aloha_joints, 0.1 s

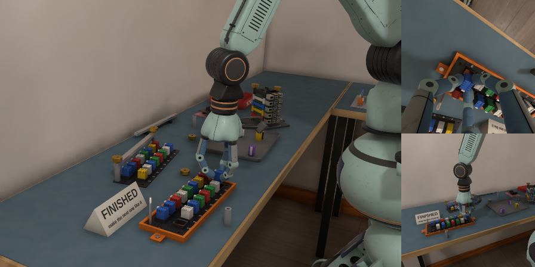R joints -40 30 119 -12 25 -40, 303 279 51, 1 0 -100, -2 100 0, 17, tips 0 -17 146, 14 8 146, -15 9 146. Torso joints 275. Base. Camera -42 1105 465, 41 -85 -34, -89 -45 5
[-0.706, 0.520, 2.080, -0.214, 0.440, -0.696, 0.12, 0.000, -0.017, 0.146, 0.014, 0.008, 0.146, -0.015, 0.009, 0.146, 0.275, 0.000, 0.000, 0.000]

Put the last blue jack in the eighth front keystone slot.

[-0.707, 0.530, 2.082, -0.221, 0.427, -0.714, 0.02, 0.000, -0.010, 0.143, 0.005, 0.003, 0.142, -0.006, 0.004, 0.142, 0.275, 0.000, 0.000, 0.000]
